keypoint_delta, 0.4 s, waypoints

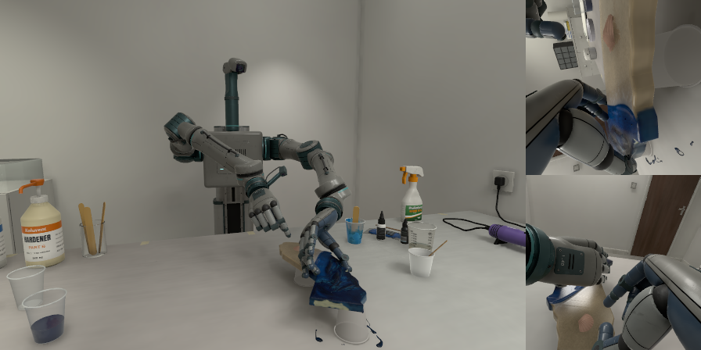R 52 232 692, 47 85 -26, -12 -23 -97, 13, tips 16 18 107, 20 56 121, 6 36 87, -9 31 78, -19 32 71. L 137 271 586, 30 59 -75, 93 1 37, 70, tips 13 -11 126, 22 -105 119, 4 -89 124, -13 -106 119, -28 -102 98. Camera 342, 0 13 99, 100 1 0

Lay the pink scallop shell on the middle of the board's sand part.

R494497500500503509500501500t500500500i501505501m500500499r500500499l500500500 L500499499487502497513504507t500492500i500501501m499503500
